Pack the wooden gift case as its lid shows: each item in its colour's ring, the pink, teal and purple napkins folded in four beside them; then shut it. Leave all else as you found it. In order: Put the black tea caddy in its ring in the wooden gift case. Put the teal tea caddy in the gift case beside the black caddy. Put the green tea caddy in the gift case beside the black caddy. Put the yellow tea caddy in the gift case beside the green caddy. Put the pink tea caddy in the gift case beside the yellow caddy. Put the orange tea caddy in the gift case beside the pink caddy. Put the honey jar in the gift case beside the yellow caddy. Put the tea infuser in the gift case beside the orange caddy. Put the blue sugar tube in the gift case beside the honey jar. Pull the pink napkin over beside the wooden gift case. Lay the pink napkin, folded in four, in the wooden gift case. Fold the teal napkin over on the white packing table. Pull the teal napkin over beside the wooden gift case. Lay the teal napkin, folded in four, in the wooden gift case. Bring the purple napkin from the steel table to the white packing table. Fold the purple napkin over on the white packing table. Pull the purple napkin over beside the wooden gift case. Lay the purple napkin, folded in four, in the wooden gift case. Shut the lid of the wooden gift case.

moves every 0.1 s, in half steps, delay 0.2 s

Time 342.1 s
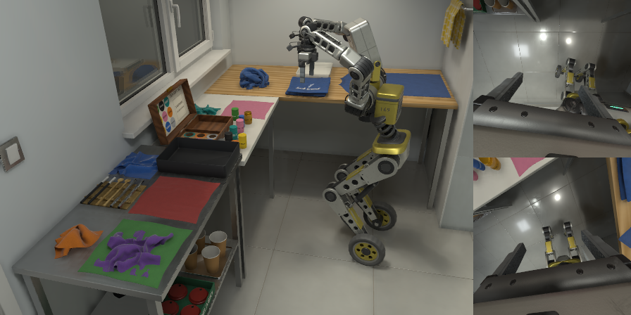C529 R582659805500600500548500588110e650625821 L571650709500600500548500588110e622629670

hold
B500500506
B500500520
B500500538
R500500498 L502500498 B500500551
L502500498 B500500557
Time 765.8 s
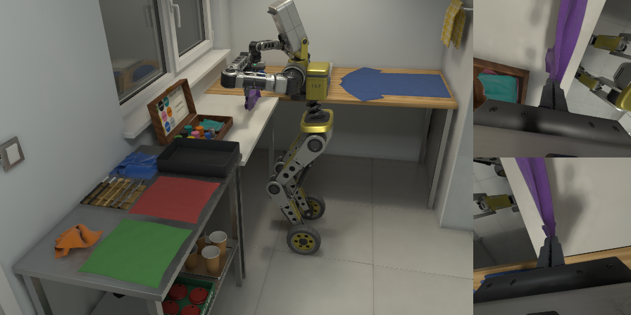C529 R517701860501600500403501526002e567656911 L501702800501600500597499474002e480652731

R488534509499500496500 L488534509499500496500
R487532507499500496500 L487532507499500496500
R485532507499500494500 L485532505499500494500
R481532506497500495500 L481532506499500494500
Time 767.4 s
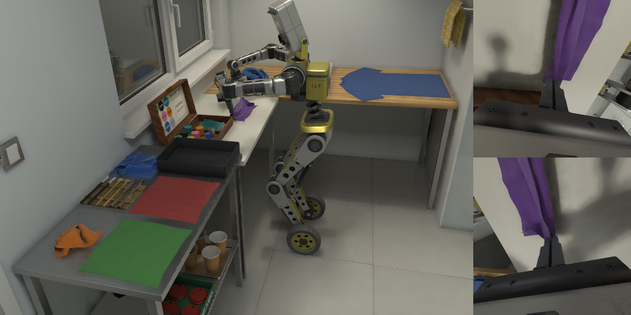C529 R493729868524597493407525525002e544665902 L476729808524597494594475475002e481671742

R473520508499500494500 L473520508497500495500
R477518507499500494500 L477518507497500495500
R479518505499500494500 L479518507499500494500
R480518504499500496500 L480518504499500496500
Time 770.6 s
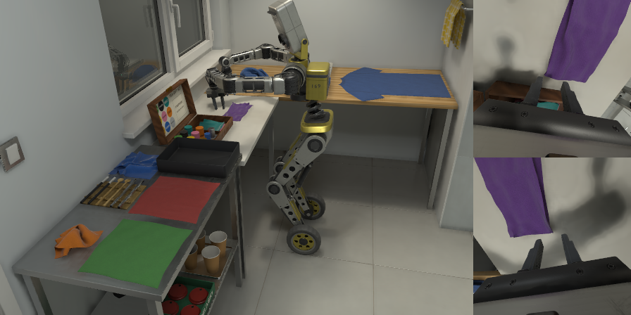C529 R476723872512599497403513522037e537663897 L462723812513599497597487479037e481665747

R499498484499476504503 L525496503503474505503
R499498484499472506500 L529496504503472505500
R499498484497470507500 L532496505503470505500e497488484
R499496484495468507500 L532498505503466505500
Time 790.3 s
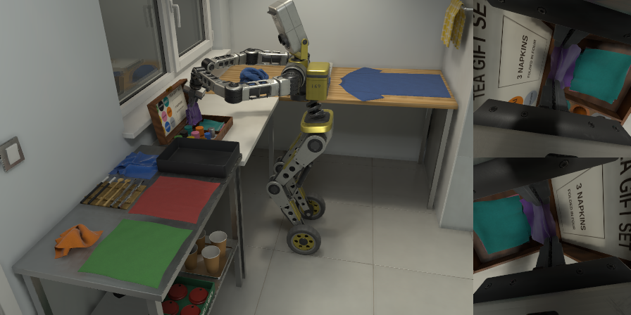C529 R427702792458591494411461523003e509654838 L423702774468591527589539476003e485661703

R523512493 L523512493
R525512493498502498500 L527512492
R529512492 L529512492500500498500
R531512493500500498500 L529512492
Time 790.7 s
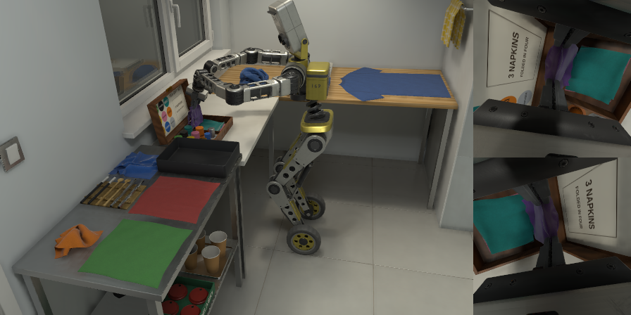C529 R432705791458591493411461524003e509654843 L427705773467591527589539476003e487663699

R531512491 L531514491497500497500e508496482
R531516491500500498500 L533518491
R533522491 L531520491
R533526491 L531524491
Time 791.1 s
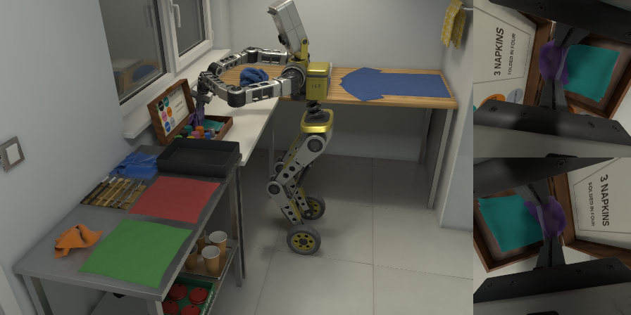C529 R439708789459591493411462524003e509654847 L434708771469591526590537476003e489663695

R531526491 L531526493
R529526494e499500506 L529526492
R527528492 L529528492
R527528492 L527530492
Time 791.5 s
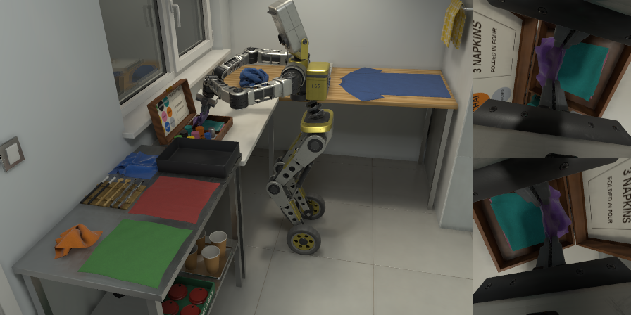C529 R446713787459591493411462524003e510655850 L441713769469592526590537476003e491665691

R527530492 L527530494
R525530494 L525528493
R523528495 L523526493
R521524493 L521526493
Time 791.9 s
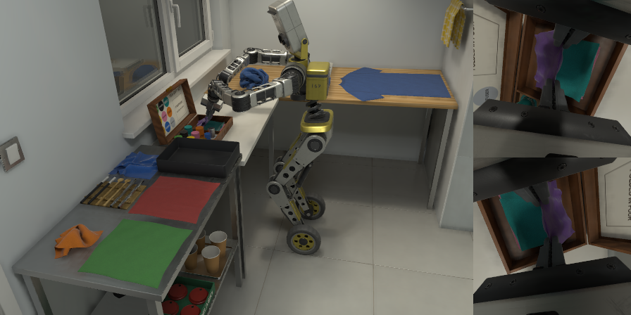C529 R451720786460591493411462524003e510657851 L447720768469592526590537476003e494667687

R521522493 L521524493
R519520494 L520520496
R516518497500500498500 L518518496
R516516497 L513516495500500498500
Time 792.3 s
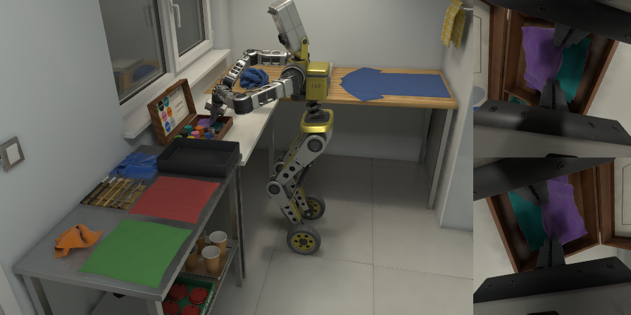C529 R456725784460591493411462524003e510659852 L452725766469592526590537476003e496669685

R516514497499500496500 L513514495
R513514495499500496500 L514512497499500496500
R511512495499500496500 L514512497499500496500
R512510497499500496500 L512510497499500496500
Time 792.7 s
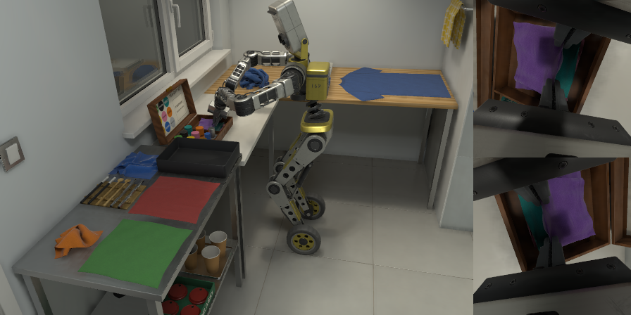C529 R460728784462592492410464525003e510661852 L455728765470592526590536476003e497670684

R510508498499500496500 L508508498499500496500
R506506499499500496500 L504504499499502496500
L502502500
L500500500500500500500
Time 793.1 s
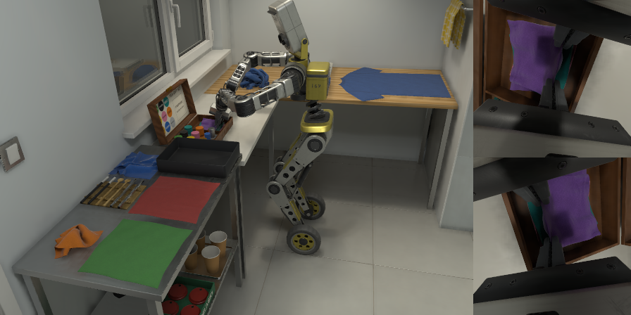C529 R462731783464593492409467525003e510662852 L457730765473593525591533476003e497671684

hold
R500498500500500500519 L502500500500500500519
R502498500 L504500499500500498500
R504498499500500498500 L505500497
R506498499499500496500 L506498499499500496500
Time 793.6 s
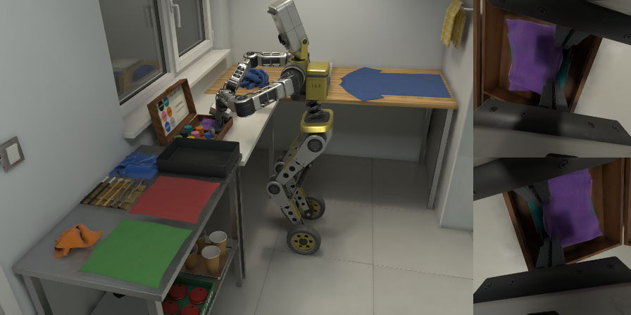C529 R462731783465593492409468525022e510662852 L457731765474593525591532475021e497671684

R506498499499500494500 L506498499499500494500
R508496498496500491500 L506494499496500491500
R508490498495500487500e500494500 L508490498495500487500e495496503
R506486499497500484500 L506484499497500484500e492486508
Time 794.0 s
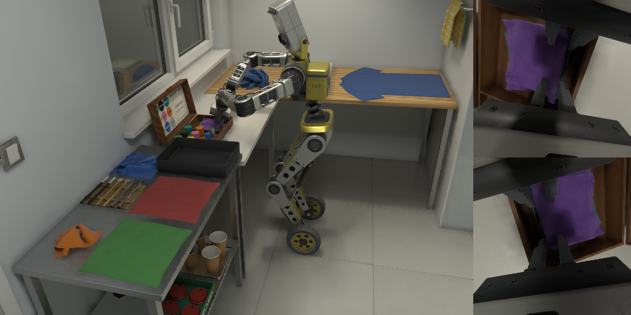C529 R463730783468594491408471525022e510662852 L459730764477594524593528475022e497670684

R503480497497500484514 L503480497497500484514
R504478499497500486500 L502478498495500487500
R502476502497500488500 L502476498495500489500
R501472504497500488500 L500472498495500489500
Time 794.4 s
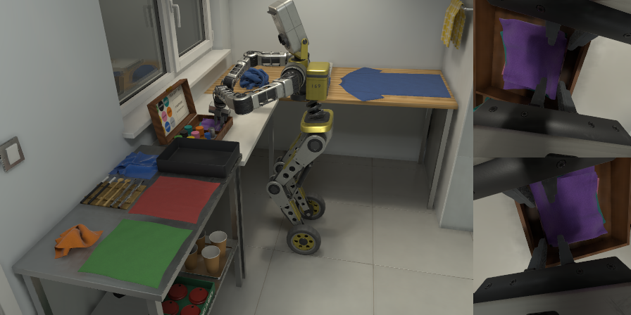C529 R465727782479597488405483526036e510661852 L460726764488597521595517474036e495668686

R501468506499500488500 L499468496494500489500
R502464508500500490500 L497464495494500491500
R502462508500500490500 L496462493494500493500
R500458510502502489500 L494458491494500493500
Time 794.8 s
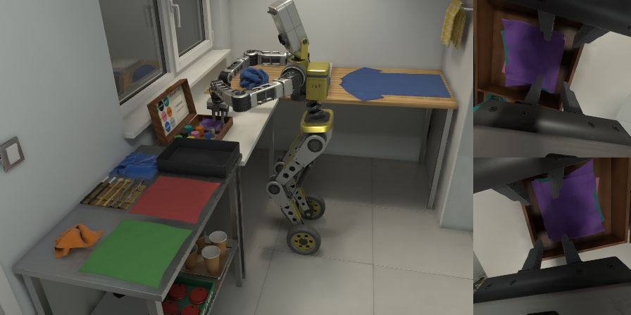C529 R465720783488598487404492526036e510659852 L460720763496598517596508474036e493665689

R500456510504500491500 L494456489492498493500
R501452512505500493500 L494452489493498495500
R499452513503500493500 L494452491493500495500
R499470506 L497470495
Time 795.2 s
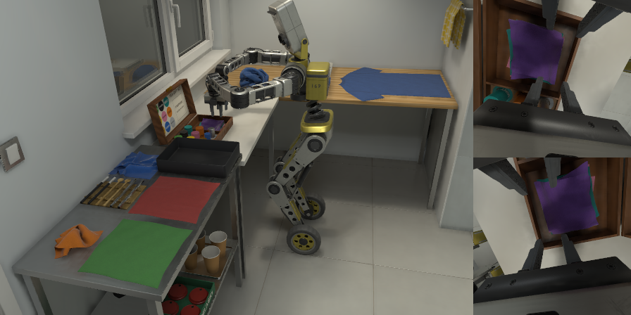C529 R465710786495599489403498526036e510655851 L459710761501599512597502475036e491661691

R500490502502500500500
Re502490500
R500502500
hold
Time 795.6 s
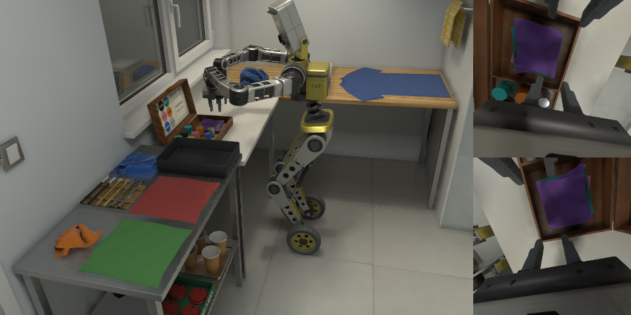C529 R465705787497599490403500526036e510652850 L458705760503599510597500474036e491660692

hold
hold
R500496500 L500496500e502490498
R500486500e500488500 L500486498e500480500
R500474500e500474500 L500472498e500470500
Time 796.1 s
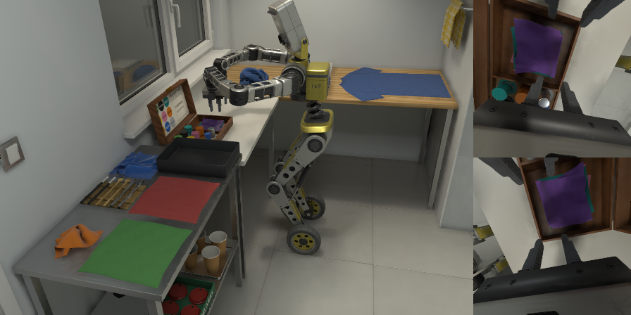C529 R465705787497599490403500526036e510651850 L458705760503599510597500474036e491659692

R500460500e500462500 L500460500e500462500
R500450500e500454498 L500450500e500454502
R500452500e500458498 L500452500e498458502
R500456500e500458500 L500456500e498460502
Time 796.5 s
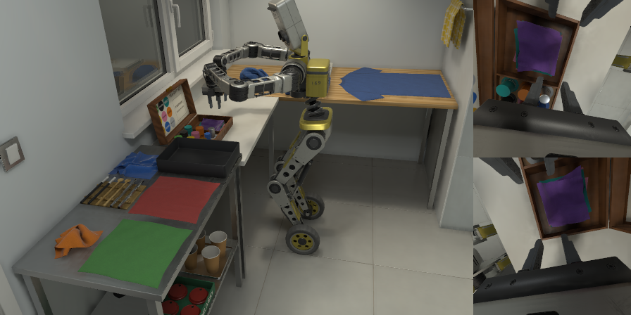C529 R465698787497599490403500526036e510644850 L458698760503599510597500474036e491651691

R500460500e500458500 L500460500e500458500
R500462500e500460500 L500462500e500460500
R500460500e500460500 L500460500e500460500
R500460500e500460500 L500460500e500460500
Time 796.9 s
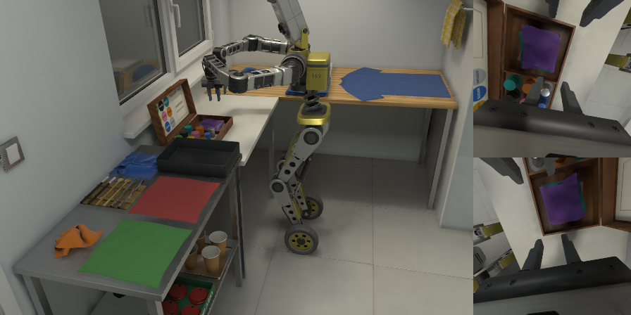C529 R465688787497599490403500526036e510634850 L458688760503599510597500474036e491642692

R500460500e500460500 L500460500e500460500
R500460500e500460500 L500462500e500460500
R500466500e500462500 L500466500e500462500
R500476500e498470500 L500476500e500468500
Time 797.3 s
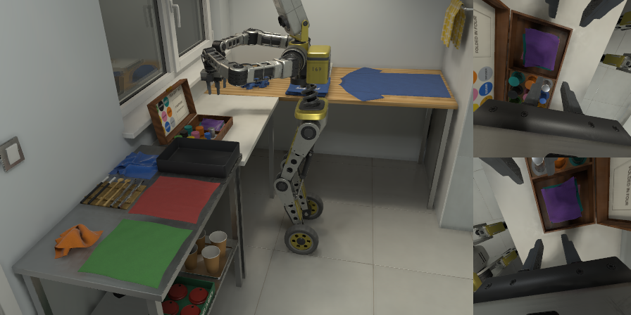C529 R465679787497599490403500526036e510625850 L458679760503599510597500474036e491633692

Re498486498
hold
hold
hold
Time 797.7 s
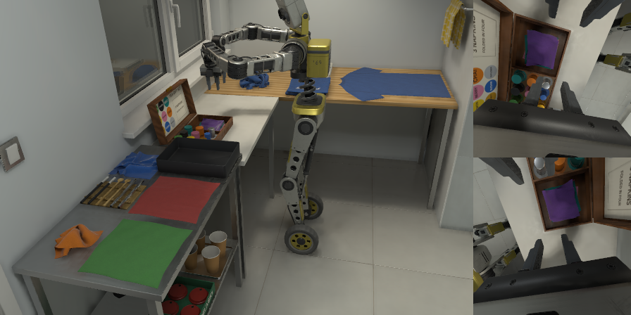C529 R465675787497599490403500526036e510622850 L458675760503599510597500474036e491629691

hold
R502498502 L498496500500498500503
R503500505500500500503 L494496499502494500506
R506500511 L488492501502490500500
